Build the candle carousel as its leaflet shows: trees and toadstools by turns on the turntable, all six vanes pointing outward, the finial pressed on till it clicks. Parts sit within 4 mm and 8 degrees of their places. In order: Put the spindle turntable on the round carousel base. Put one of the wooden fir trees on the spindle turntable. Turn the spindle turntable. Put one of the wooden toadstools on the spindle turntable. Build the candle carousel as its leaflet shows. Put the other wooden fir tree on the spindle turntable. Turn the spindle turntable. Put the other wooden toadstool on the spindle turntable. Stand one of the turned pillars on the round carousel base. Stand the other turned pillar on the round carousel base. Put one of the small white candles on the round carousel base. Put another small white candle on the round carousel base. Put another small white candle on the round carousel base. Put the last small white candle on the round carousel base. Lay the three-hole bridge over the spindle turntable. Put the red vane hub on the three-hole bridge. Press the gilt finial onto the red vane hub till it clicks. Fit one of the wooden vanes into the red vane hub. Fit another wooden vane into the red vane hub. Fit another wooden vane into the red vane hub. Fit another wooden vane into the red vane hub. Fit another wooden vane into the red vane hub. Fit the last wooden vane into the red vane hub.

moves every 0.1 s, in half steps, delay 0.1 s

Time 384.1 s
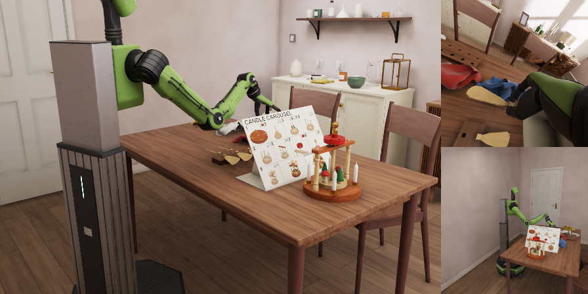C517 R551621744494600504594504534054t520537625i522560625m504653602r482644598e489605681

R558426452500524498500
R556428448498524500500
R555430444498524500500
R555434440500524498500
R556438436500524498500
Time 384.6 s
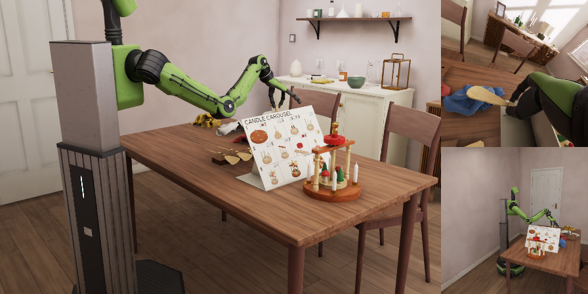C517 R566602731495600505599504512054t520537625i522560625m504653602r482644598e502593679

R555444430498524500500
R554452424498524500500
R556462420498524498500
R558472418500524498500
R557482416500526500500
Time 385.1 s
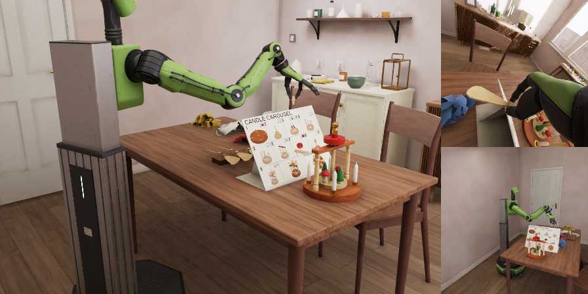C517 R583588710497600506599504488054t520537625i522560625m504653602r482644598e513579671

R555494412498526500500
R553504410498526498500
R549514411498526498500
R544520409498526498500
R542524410498526498500
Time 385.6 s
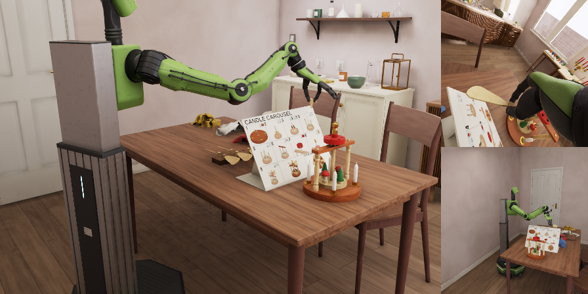C517 R597589689498600506594504467054t520537625i522560625m504653602r482644598e517574662

R540526406498526498500
R534528407498526500500
R530528405498526500500
R524526406498526498500
R518524409498524498500
